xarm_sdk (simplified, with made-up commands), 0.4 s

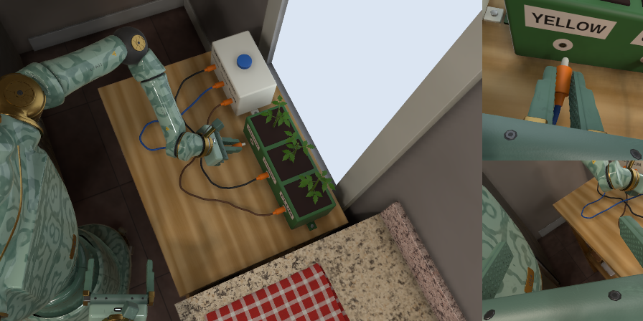R 295 -68 345, -11 95 -30, 98 6 -16, 110. L 547 349 59, 74 29 -60, 37 -93 0, 15. Base. Camera 458 -247 1460, 7 36 -93, 100 4 9
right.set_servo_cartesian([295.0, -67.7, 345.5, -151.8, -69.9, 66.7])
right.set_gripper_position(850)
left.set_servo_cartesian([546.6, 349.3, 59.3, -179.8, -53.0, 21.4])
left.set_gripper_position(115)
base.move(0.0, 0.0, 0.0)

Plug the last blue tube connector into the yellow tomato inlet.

right.set_servo_cartesian([294.6, -67.8, 345.5, -151.7, -69.9, 66.6])
left.set_servo_cartesian([556.2, 355.5, 48.3, -179.7, -53.1, 25.9])
left.set_gripper_position(0)
base.move(-0.1, 0.0, 0.0)
